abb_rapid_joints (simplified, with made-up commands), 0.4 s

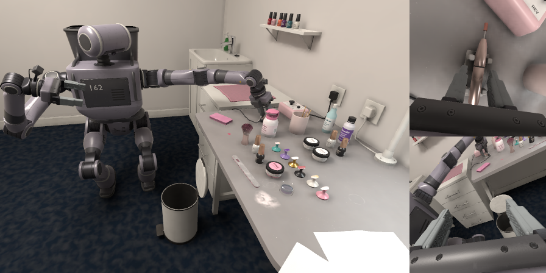R joints 59 24 -20 104 -72 83 -9, 410 -57 905, -9 96 -27, 96 1 -28, 94. L joints 108 56 -104 24 -111 84 87, 453 758 774, 0 48 -88, 86 45 25, 36. Torso joints 74. Camera 1355 181 1229, -83 24 -50, 26 97 4
T_ROB_R: MoveAbsJ [59.4,23.8,-20.1,103.5,-71.8,83.0,-9.2], v10, fine, tool0;
T_ROB_R: g_MoveTo 94.0;
T_ROB_L: MoveAbsJ [107.9,55.6,-103.6,23.5,-111.3,83.7,87.3], v10, fine, tool0;
T_ROB_L: g_MoveTo 35.8;
Set_torso [74.4];

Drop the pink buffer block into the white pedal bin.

T_ROB_R: MoveAbsJ [59.3,23.9,-20.1,103.6,-71.7,83.0,-9.3], v10, fine, tool0;
T_ROB_L: MoveAbsJ [109.6,54.7,-103.8,22.2,-111.9,84.9,86.1], v20, fine, tool0;
